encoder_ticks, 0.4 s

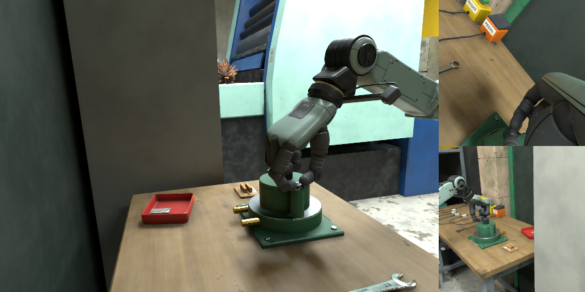R joints -14 21 93 -2 -76 -7, 690 153 912, 4 -11 -99, 95 32 0, 2, tips 23 40 128, 24 71 130, 8 53 80, -14 50 71. Torso joints 693. Camera 896 643 1110, -14 -97 -21, -99 15 -5
1891,2282,3108,2023,1179,1963,2,23,40,128,24,71,130,8,53,80,-14,50,71,693

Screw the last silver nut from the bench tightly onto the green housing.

1969,2326,3040,2288,1132,1558,0,22,45,127,24,67,129,8,52,84,-13,49,74,693
